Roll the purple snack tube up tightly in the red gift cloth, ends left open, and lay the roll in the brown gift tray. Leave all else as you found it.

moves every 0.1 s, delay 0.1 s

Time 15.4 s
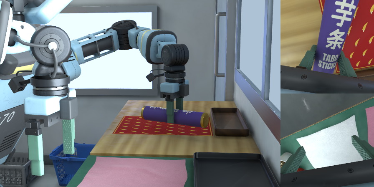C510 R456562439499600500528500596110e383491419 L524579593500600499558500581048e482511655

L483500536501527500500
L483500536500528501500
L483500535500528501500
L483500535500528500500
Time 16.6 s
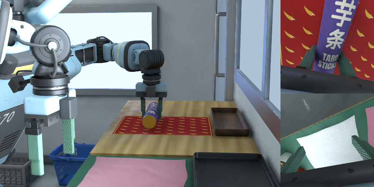C510 R456562439499600500528500596110e383491419 L506586629500600500599500489048e453528685

L500506500
L499511500
L499509499
hold
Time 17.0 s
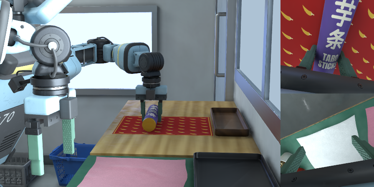C510 R456562439499600500528500596110e383491419 L506589629500600500599500489048e453528686

hold
hold
L500500500500500500519
hold
hold
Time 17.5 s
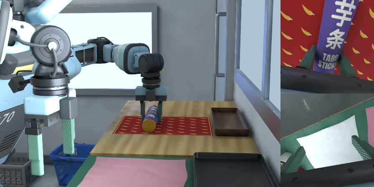C510 R456562439499600500528500596110e383491419 L506590629500600500599500489055e454528685

hold
L500494500
L500482500
L498472501
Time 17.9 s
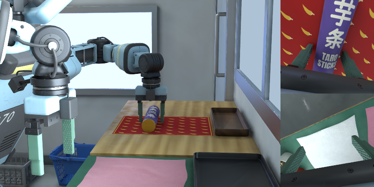C510 R456562439499600500528500596110e383491419 L506589629500600500599500489067e454528685

L495467501
L484474502
L469488503
L460499505
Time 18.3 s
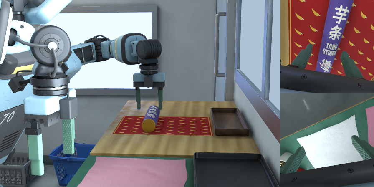C510 R456562439499600500528500596110e383491419 L503576629500600500599500489067e451528687

L459506505
L466513504
L478520502e482513506
L489518501e489506503
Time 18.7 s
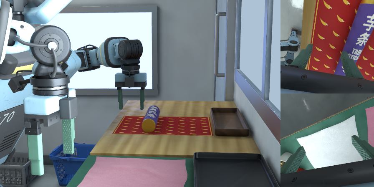C510 R456562439499600500528500596110e383491419 L488577631501600500599499489067e440539691

L496509500
hold
L500500500
hold
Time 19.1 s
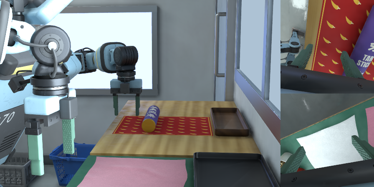C510 R456562439499600500528500596110e383491419 L484583631500600500599500489067e437540692

L499505500500500500467
L498513500
L498518501
L498518500
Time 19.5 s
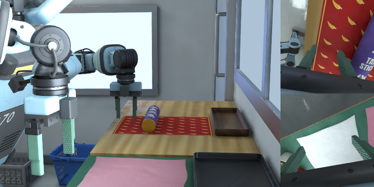C510 R456562439499600500528500596110e383491419 L483587631500600500599500489041e436541692

L498515500
L499511500
L500507500
hold
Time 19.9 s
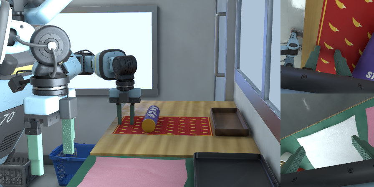C510 R456562439499600500528500596110e383491419 L483592632500600500599500489034e435542692

hold
L500506500500500500495
hold
L500506500500500500495
hold
